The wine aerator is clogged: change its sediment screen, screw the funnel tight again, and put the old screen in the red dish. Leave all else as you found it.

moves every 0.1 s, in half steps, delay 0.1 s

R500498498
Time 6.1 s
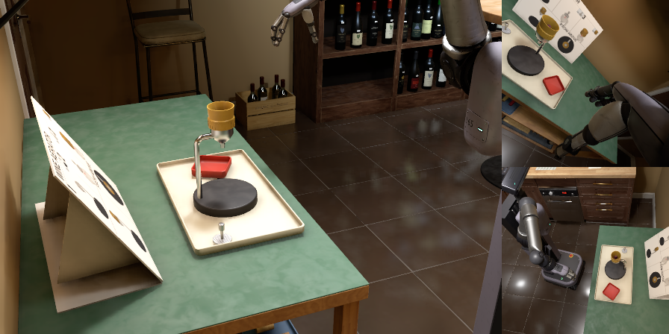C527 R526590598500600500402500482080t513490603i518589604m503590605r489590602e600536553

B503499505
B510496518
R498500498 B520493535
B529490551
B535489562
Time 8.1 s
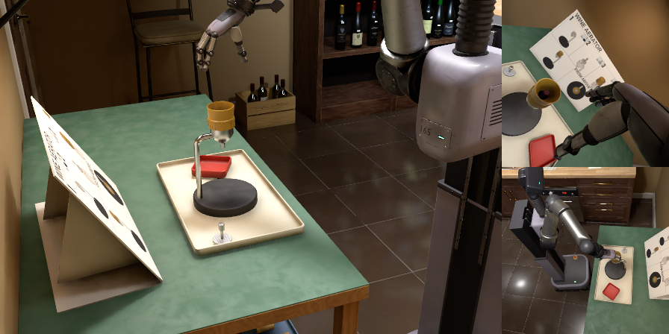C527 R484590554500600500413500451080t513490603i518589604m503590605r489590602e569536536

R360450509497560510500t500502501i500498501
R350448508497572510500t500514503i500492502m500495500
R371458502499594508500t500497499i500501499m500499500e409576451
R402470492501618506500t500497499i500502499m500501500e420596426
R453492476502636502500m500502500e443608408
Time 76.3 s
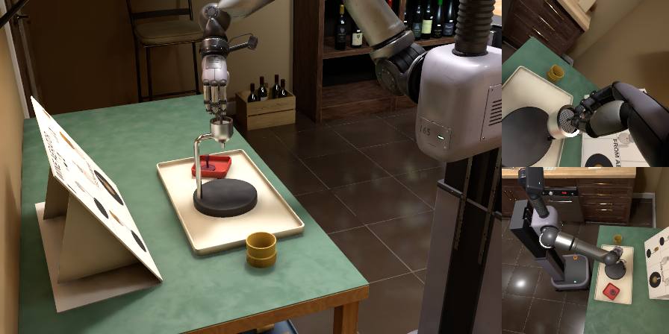C527 R482612537500600495498496400006t513530604i518549606m504548606r490544602e547542577

R502508498
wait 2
Rt501503499
R502498498t500501500i500499500m500499500
R502486498t500499500i500501500m500501500r500501500
R502468496t500498500i500503500m500503500r500503500
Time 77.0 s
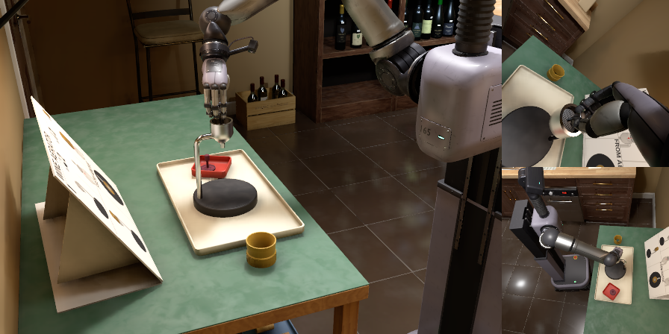C527 R482613537500600495498495400007t513529604i518549605m504548606r490544602e546543577

R508442483500496500500t500497500i500504500m500504500r500504500
R515426460502488500500t500496500i500505500m500505500r500505500
R530438419506478501500t500488500i500511500m500512500r500512500e512482447
R543462380508468501500t500481500i500518500m500515500r500522500e505486428
R554484353510460501500t500475500i500524500m500525500r500528500e498492413
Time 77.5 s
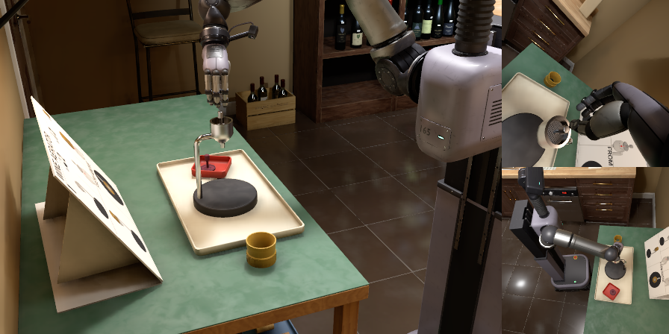C527 R484603532500600496503496400018t513524605i518555606m504555606r490550602e549540574

R557494342510456501500t500475500i500526499m500522501r500527501e493500408
R560500340510454503500t500479498i499520498m500523499r500522500e492508402
R560504340510454503500
R559524344510452503500m500508499r500507499
R556550356509450505500i500501500
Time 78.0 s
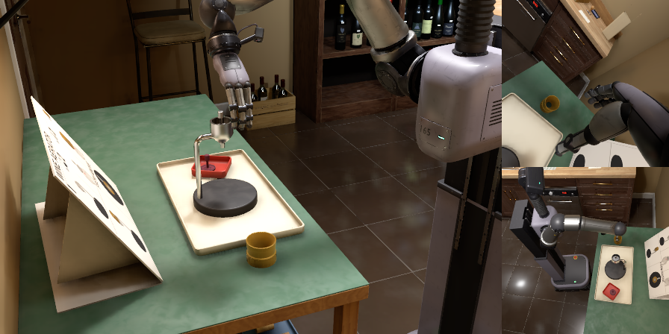C527 R494601502499600504532504405080t513492604i518588604m503587606r490587603e548540555

R544590388507452505500t500499500
R529626425507454505500
R517650462505460505500e459560443
R510662485505464505500
R504666497503476504500
